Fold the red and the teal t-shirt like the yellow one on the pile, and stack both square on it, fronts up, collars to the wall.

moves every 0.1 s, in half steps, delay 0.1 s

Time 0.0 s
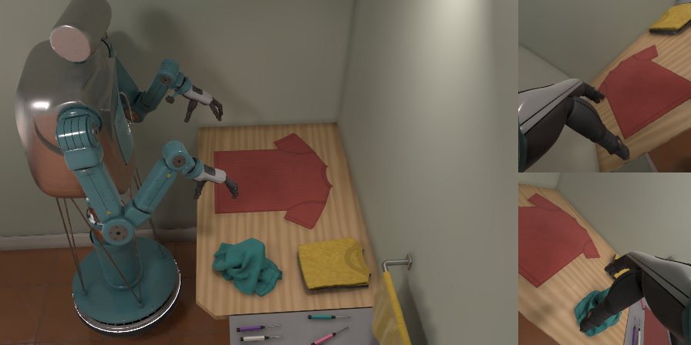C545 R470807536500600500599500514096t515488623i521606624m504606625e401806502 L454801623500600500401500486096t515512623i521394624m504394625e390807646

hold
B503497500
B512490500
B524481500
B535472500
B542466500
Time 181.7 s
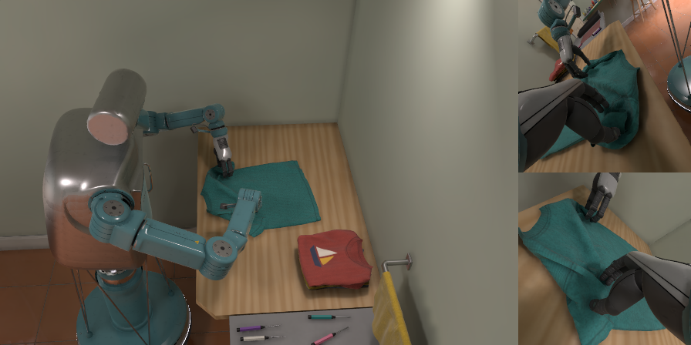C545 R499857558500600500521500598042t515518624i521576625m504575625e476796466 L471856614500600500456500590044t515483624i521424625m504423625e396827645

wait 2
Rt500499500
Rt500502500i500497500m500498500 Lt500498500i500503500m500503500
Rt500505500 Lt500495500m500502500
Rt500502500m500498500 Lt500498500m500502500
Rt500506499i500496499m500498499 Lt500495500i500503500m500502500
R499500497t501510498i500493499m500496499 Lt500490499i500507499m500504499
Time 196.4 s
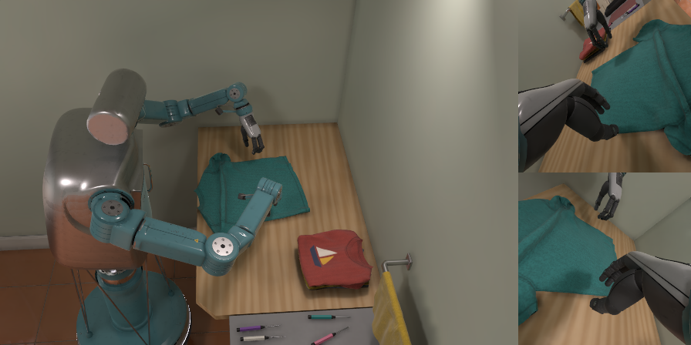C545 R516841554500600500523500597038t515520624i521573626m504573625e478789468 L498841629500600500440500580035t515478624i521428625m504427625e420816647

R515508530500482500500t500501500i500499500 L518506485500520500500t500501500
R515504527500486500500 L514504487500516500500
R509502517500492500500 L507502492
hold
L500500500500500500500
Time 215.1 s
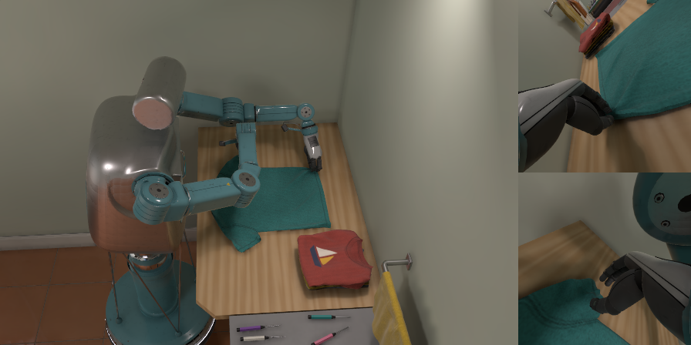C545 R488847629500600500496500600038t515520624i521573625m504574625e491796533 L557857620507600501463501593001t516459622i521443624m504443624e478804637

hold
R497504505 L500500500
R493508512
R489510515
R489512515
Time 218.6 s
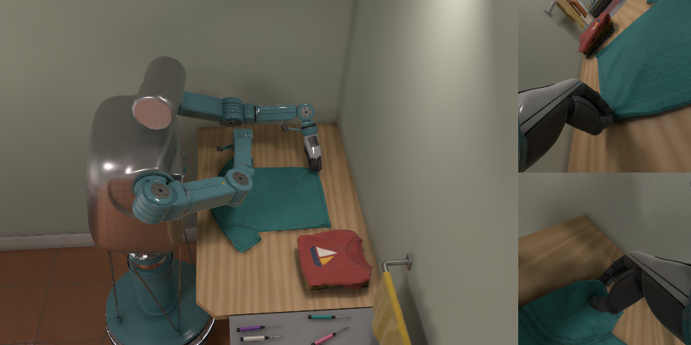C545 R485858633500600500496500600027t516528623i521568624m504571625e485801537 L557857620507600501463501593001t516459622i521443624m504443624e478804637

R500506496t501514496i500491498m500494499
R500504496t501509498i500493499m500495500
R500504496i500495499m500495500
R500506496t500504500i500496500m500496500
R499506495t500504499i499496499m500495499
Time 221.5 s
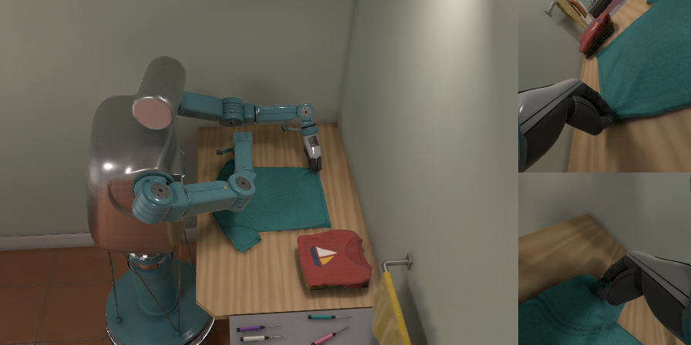C545 R485858629500600501495499600000t516543622i521557625m505553624e488802533 L557857620507600502463501593001t516459622i521443624m504443624e478804637

R503466479506500501500 L500484488506500497500
R501466478506500501500 L500486488506500497500
R501468478507500500500 L499486490505500499500
R503468479509500501500 L501486489507500500500
R502470476508500502500 L500486488507500500500
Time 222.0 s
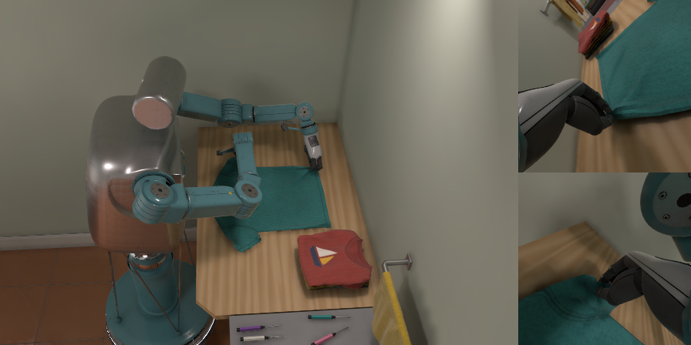C545 R486850623500600508495492600000t516543622i521556625m504553624e494802524 L557853617509599508463496593001t516459622i521443624m504443624e477806638

R502472476506500501500 L501486487505500499500
R502474473507500500500 L500488488506500497500
R502474473509500501500 L501490487508500498500
R502476473508500502500 L501490487507500500500
R502478473508500502500 L502490485505500499500
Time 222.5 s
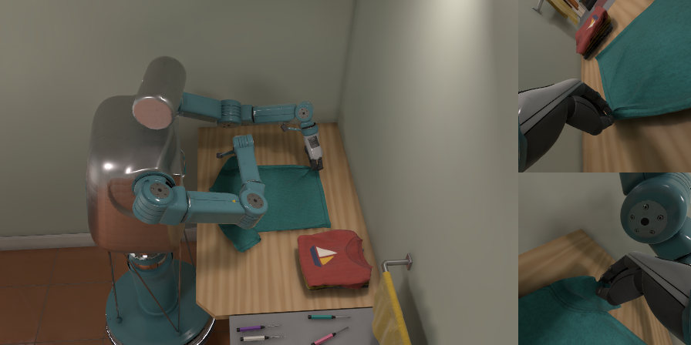C545 R486843617499599515495485599000t516543622i521556625m504553624e497802514 L557849614510598514463491592001t516459622i521443624m504443624e477807637

R503480471506500501500 L502490485506500497500
R503482470506500501500 L501492487508500498500
R503484470507500500500 L502492485507500500500
R502486469509500501500e508500458 L502494485505498499500
R502488469508500502500 L500494484506500497500
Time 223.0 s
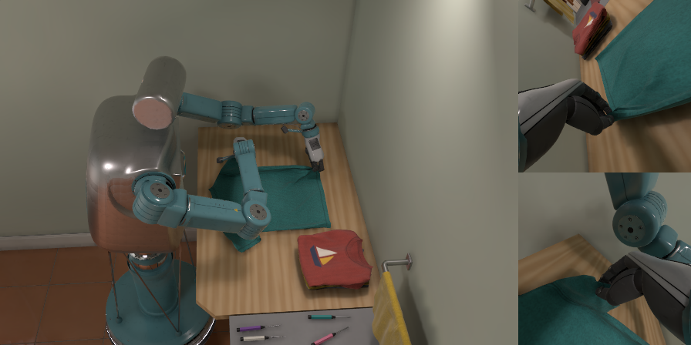C545 R487838609499598522495478598000t516543622i521556625m504553624e500802504 L558847610512597520462486591001t516459622i521443624m504443624e477807635

R502492469508500502500 L499496486508500498500
R502494469507500500500 L501498487507500500500
R503496470507498500500 L502498485505498499500
R503498470508498502500 L502500485505500499500m500503499
R502500469508500502500 L500500484506500497500
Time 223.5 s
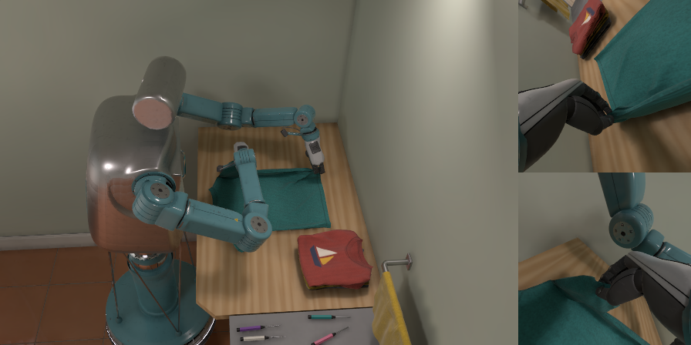C545 R488836602498596529495471596000t516543622i521556625m504553624e500804493 L558847607513596526461481590001t516459622i521443624m504443624e478807634

R503504467508500502500 L502500485508500498500
R503506467507500500500 L500502484508500498500
R503508470507500500500 L502504485507498500500
R501510470506500501500 L502506485505498499500
R503514470508500502500 L502506485505500499500
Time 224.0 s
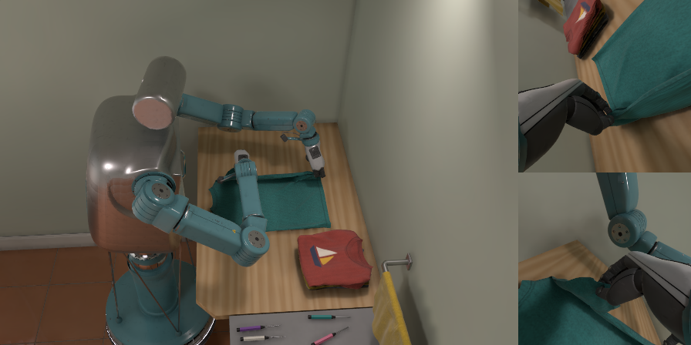C545 R488838594497594535495465594000t516543622i521556625m504553624e497807483 L558847603515593532460476588001t516459622i521443624m504444624e478807631

R503514470509500501500 L499506486506500497500
R503518471507500500500 L501506487508500498500
R500518472506500501500 L501508487508498498500i499508497
R502520473508500502500 L502510485505498499500
R504522472509500501500 L502510485505500499500
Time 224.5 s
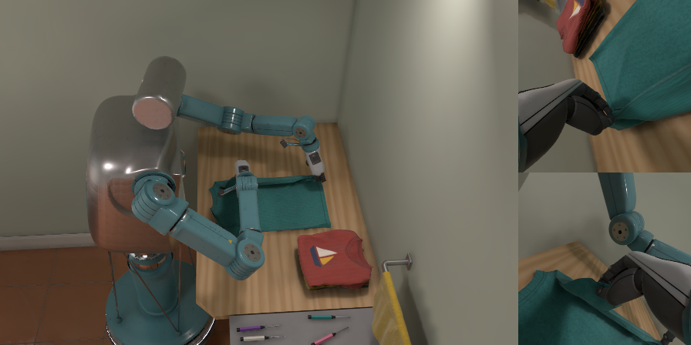C545 R489842586497591542496458591000t516543622i521557625m504553624e494809473 L559849599516591538459471587001t516459622i520444624m504444624e479808628

R504524472507500500500 L501512487507500500500t501489496
R502526473506500501500 L500512488508498498500
R502526476508500502500 L500512488506498497500
R501528478509500501500 L500512488506500497500i500509497m500503499
R501530478509500501500 L500514488505500499500
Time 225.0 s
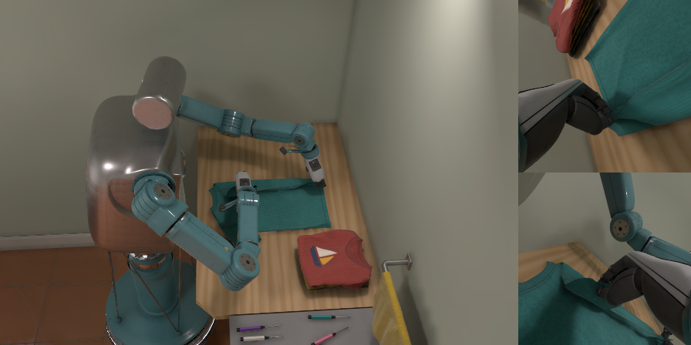C545 R489848580496587548496452587000t516543622i521557625m504553624e490809465 L559852596518588544458467584000t516459622i520444624m504444624e479809625

R500530479507500500500 L501514491507500500500
R502530480506500501500e516468493 L501514491508498498500t501488496
R500528484506500501500 L501512491506498497500m500503499
R504518489504500500500
L501502498i500509497m500504499
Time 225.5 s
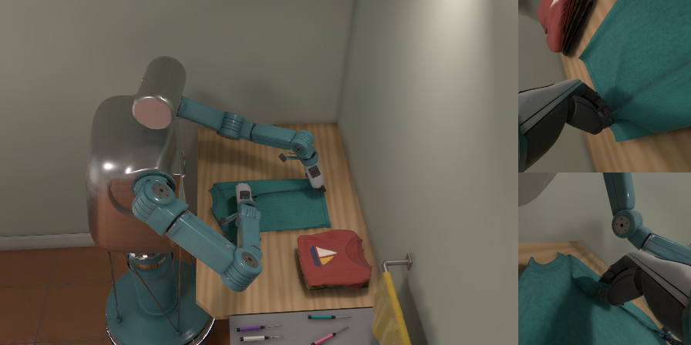C545 R490855575496584554496446584000t516543622i521557625m504553624e494802463 L559855594518585549456463582000t516459623i520444624m504444624e479809623

Lt501487495
L500500500i500510497
Lm500504498
hold
Rt501510496i499490496m500498499 Lt500488496i499508497m500503499
Rt500502499i500496498m500502500 Lt500496499i500503499m500499500
Rt499493501i500502500m500507501 Lt499505501i500496500m500495501
Rt499490502i500504500m500508501 Lt499508501i500494501m500494501
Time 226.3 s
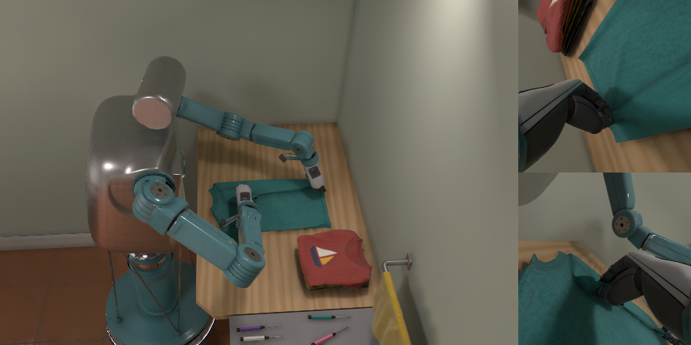C545 R490855575496584554496446584000t516543622i521557625m504554624e495800464 L559855594518585548457463582001t516460623i521444625m504444625e479809623

Rt499489502i500505501m500507502 Lt499510501i500494501m500494501
Rt500494502i500503501m500503501 Lt499506501m500497501
Lt500502500i500499500m500499500
hold
Rt500497500i500504500m500504500 Lt500503500i500497500m500497500
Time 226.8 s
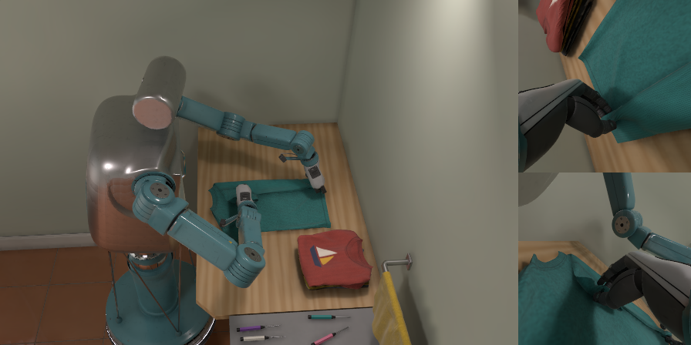C545 R490855575496584554496446584014t515532625i521561626m504561625e495800464 L559855594518585549457463582015t515468624i521438626m504438626e479809623

Lm500497500
hold
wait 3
Rt500496500i500503500m500503500 Lt500503500i500497500m500497500
hold
Rm500503500
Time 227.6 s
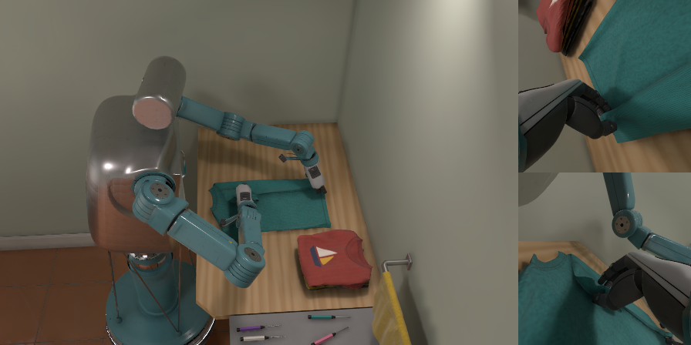C545 R490855575496584554496446584024t515528625i521566626m504566625e495800464 L559855594518585548457463582024t515473624i521434626m504434626e479809623

hold
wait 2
R499498497t501499500i500502500m500501500 L501498498t500502500i500498500m500498500
R500496493 L500496496
R501494489t500497500i500503500m500502500 L501492491t500503500i500497500m500497500
R501492489m500502500 L501490489
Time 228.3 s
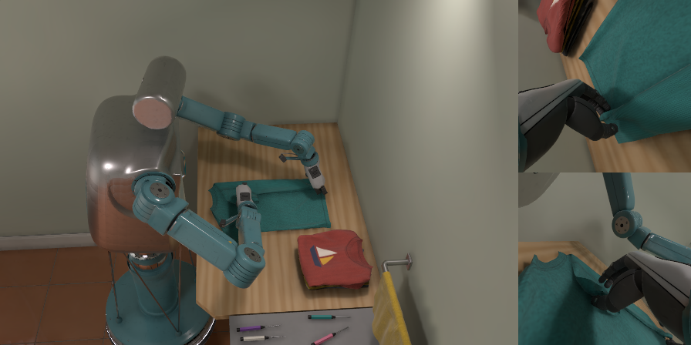C545 R490855574496584554496446584030t515525625i521570626m504569626e495799463 L559854593519585548457463582031t515476624i521430626m504430626e479809622

R502492488t500496500i500503500m500503500 L501490489t501503500i500497500m500497500
R502492485 L501490489
R503490483m500502500 L502490488t500502500
R502488480496498500500 L502488485497500501500
R503488479492498498500m500501500 L503488483494500503500t500501500
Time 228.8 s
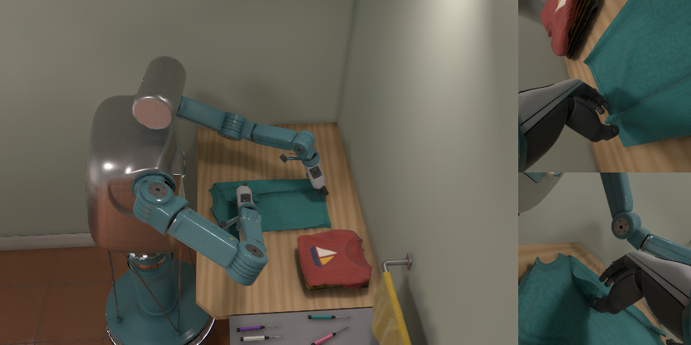C545 R490852570496585553496447585037t515521625i521573626m504573626e497792461 L560851590518586548457463582036t515479624i521427626m504427626e480807620

R503486479489496499500 L503486483491500504500
R503484474489496499500 L502484480489498503500
R506482473488494498500 L501484478486498504500
R503482470488494498500 L502484476488498505500
R503480470488494498500 L502482476488500505500
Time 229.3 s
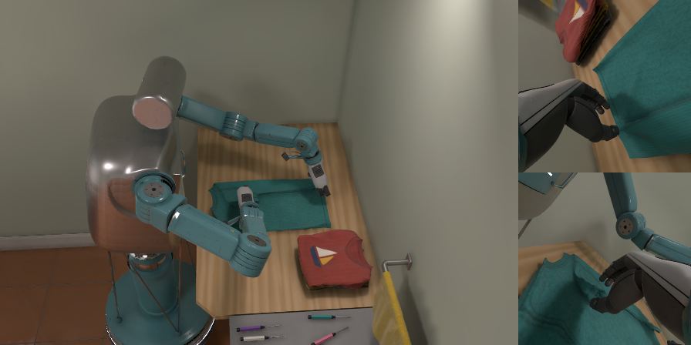C545 R492848563496590544491456589037t515521625i521573626m504573626e500777460 L560848585515591539457470585037t515479624i521427626m504427626e482805618

R503482467487496499500 L502484473486500504500
R506482465485496498500 L500486472486500504500
R506484465485494498500 L501486470486498504500
R506486465486494497500 L503488471488498505500e509484496
R505490464485494498500e495440513 L503490470486498504500t500499500e510480499
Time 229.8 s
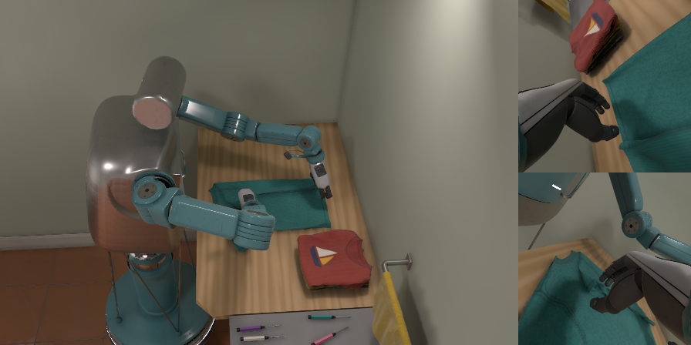C545 R493844553496594533486467593037t515521625i521573626m504573626e501757465 L560844577511595528457479588037t515479624i521427626m504427626e484802615

R505494464485494498500e490464494 L504494472487500502500e509480501
R504496465487496499500e488480484 L503496470487500502500e506484497
R504500465487500499500e487490479 L503502471490500501500e506488497
R504502468488500498500e488494477 L503502470489500499500e504492498
R503502470488500498500e489496480 L503502471489500499500e504492498
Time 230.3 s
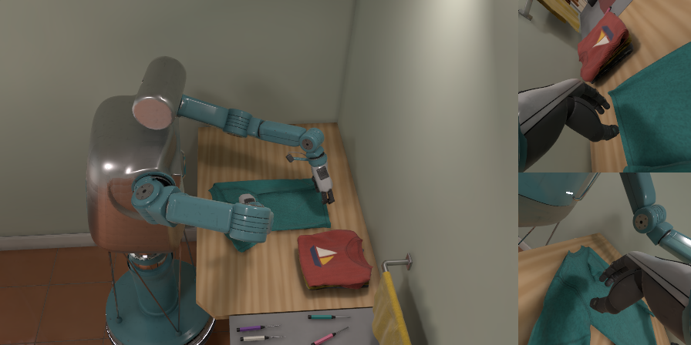C545 R494843544497598521483479596037t515521625i521573626m504573626e498751460 L561843569510598519457487589036t515478624i521427626m504427626e486798614

R503504471489500499500e489498480 L502504473491500499500e502492497
R501506470489500499500e489500480 L502506473491500499500e503492495
R502506469488500500500e489502480 L504508472492500498500e503492495
R502508469488500500500e489502482 L504508472492500498500e502492492
R503510471489500499500e491502483 L503510474491500499500e503494490
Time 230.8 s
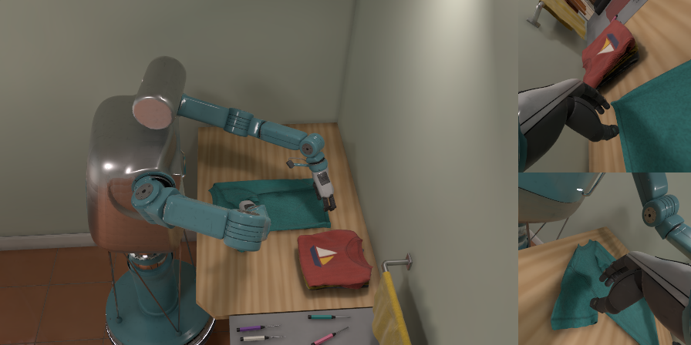C545 R495845535498599512483488598037t515521625i521573626m504573626e495752455 L562845561511599511457494590036t515478624i521427626m504427626e486796613

R502510473489500499500e491504483 L503510474491500499500e501496489
R501510475489500499500e491506483 L503510474492500498500e501498487
R501510475489500499500e494504487 L502510476492500498500e500498484
R501512475492500498500e494502490 L501510478494500499500e500498484
R501512478492500498500e494504490 L500512479494500499500e502500485
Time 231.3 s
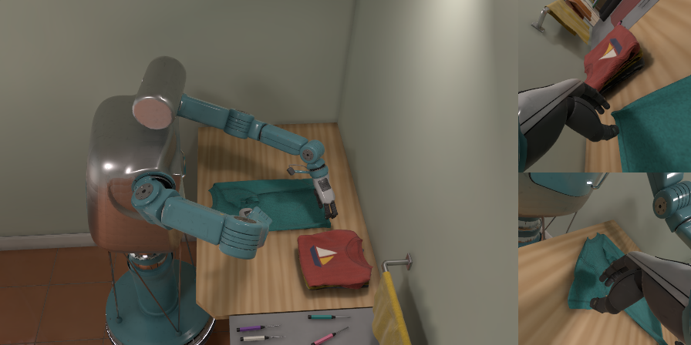C545 R495848528500600503483497598037t515521625i521573626m504573626e493753451 L562848555512599504457501590036t515478624i521427626m504427626e487795609

R501510482494500499500e495504493 L503510483496500500500e501498487
Re498502496 L502506492
hold
hold
hold
R498508499 L501508498
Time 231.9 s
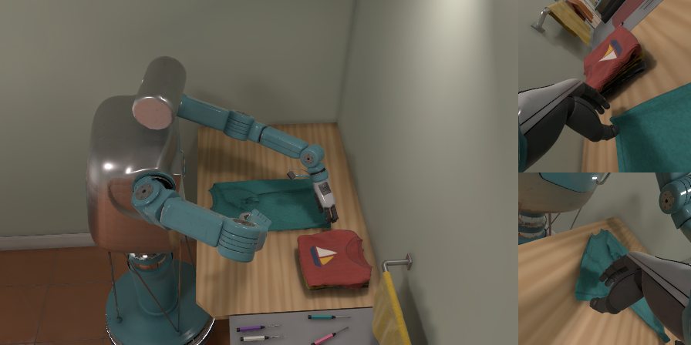C545 R495849526500600500483500599037t515521625i521573626m504573626e492753450 L563849552512599502457503590036t515478624i521427626m504427626e487795607

R498516499 L500516496498500499500
R498522499e505518503 L501522494
R497524498499500502500e506520501 L502524497e499496486
R497524498e507516504 L500522496
R498522499e505516503 L502520497
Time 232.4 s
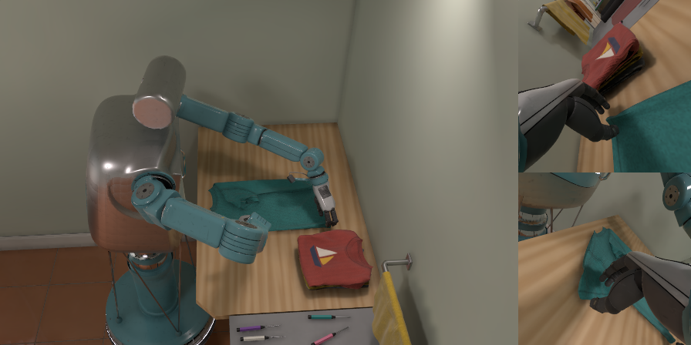C545 R494853526499600500483500599037t515521625i521573626m504573626e494757451 L563854551512599502457504590036t515478624i521427626m504427626e486795603

R500512500
hold
hold
hold
hold
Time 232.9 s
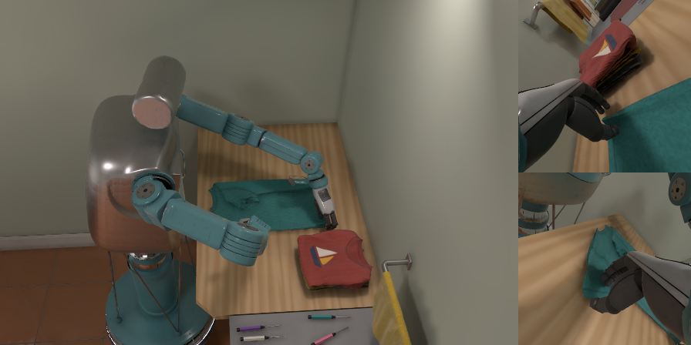C545 R494856526499600500483500599037t515521625i521573626m504573626e494758451 L563856551512599502457504590036t515478624i521427626m504427626e486794601

hold
L500502500
R500502500 L500504500
R500504500 L500506500
R500506500
L502506501
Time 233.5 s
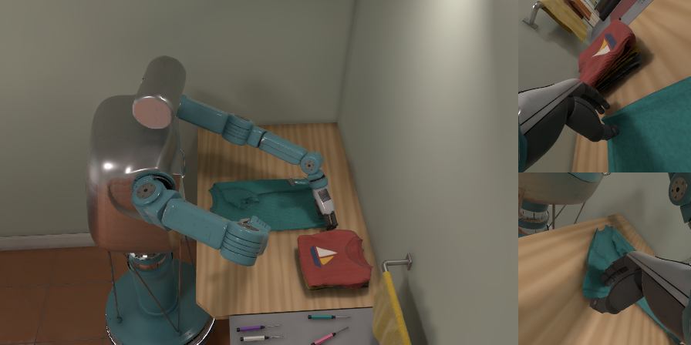C545 R494856526499600500483500599037t515521625i521573626m504573626e494759451 L563856551512599502457504590036t515478624i521427626m504427626e486794600

R500504500
hold
hold
hold
L500502500
R500502500
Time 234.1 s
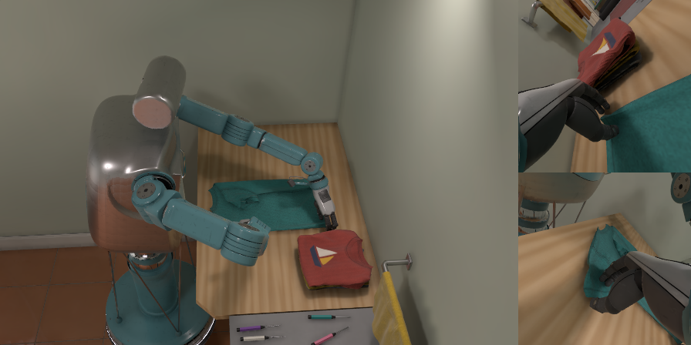C545 R494857526499600500483500599037t515521625i521573626m504573626e494759451 L564857551512599502457504590036t515478624i521427626m504427626e486793599

R500504500 L500504500
R500506500
R500506500 L500502500
L501502498
R500504500 L500504500
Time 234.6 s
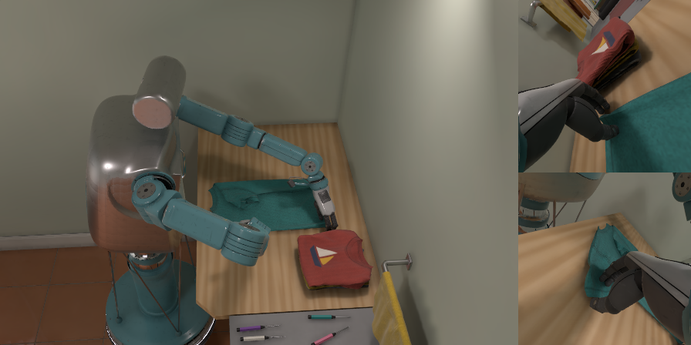C545 R494858526499600500483500599037t515521625i521573626m504573626e495760452 L564858551512599502457504590036t515478624i521427626m504427626e486793597

R501504498
R500504500
hold
Lt500501500
hold
Ri500501500
Rm500501500 Le500506507
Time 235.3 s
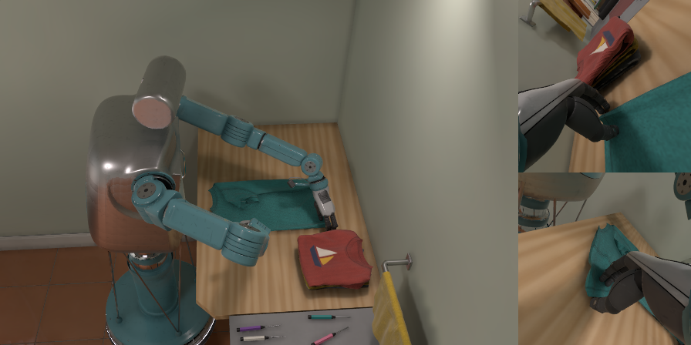C545 R494858526499600500483500599037t515521625i521573626m504573625e495760452 L564858551512599502457504590036t515479624i521427626m504427626e485793597

Rt500503500i500498500m500497500 Lt500498500i500503500m500503500
R501502503t500508498i500495499m500498499 L499504502t500497499i500503499m500502499
R500504504t501514497i500491498m500496499 L498504503t500492499i500506499m500503499
R499504506t502519495i500487497m500494498 L497504505t500496500i500504500m500505500
R499502506 L499504506i500504500
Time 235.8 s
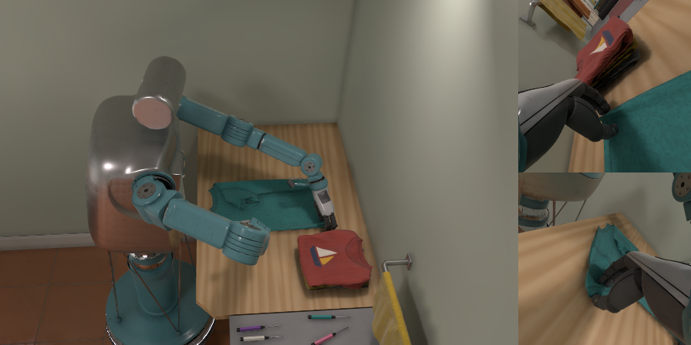C545 R494859527499600500483500599019t516533622i521565624m504569624e496760453 L563858552512599502457504590027t515474624i521432625m504431625e486795600

R499502506t501510497i499493498m500495499 L499504506t500498501i500504501m500504501
R501502505t500505499i499495499m500496500 L498504508t500498501i500505500m500505500
R500504507 L498504508t500497501i500505500m500506500
R500504507t500503500i500496500m500497501 L498506508t500497500i500506499m500506499
R499502506t500505499i500496499m500498500 L498506508t500497500i500505500m500506500
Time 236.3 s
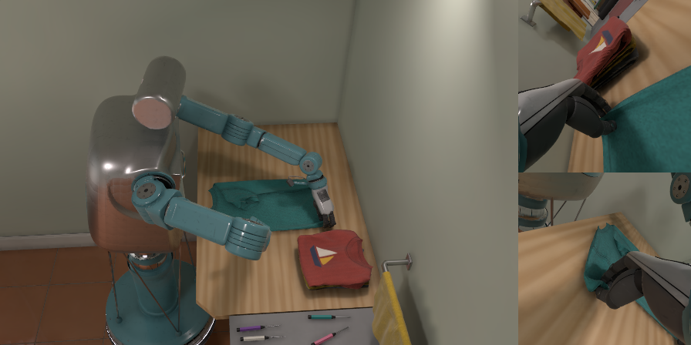C545 R494859528500600500483500599003t517542620i520557623m504561623e497759456 L563858553512599502457504590014t515468624i521439625m504439625e485796603

R499502506i500496499m500498500 L498506508t500496500i500505500m500505500
R500504504t500507498i500495499m500498500 L499506506i500504500m500505500
R501504503i500494499 L498506503t499498501i500505500m500506500
Lt499497501i500505500m500506500
R500506500t500508497i500493498m500498500 Lt500496500i500505500m500506500
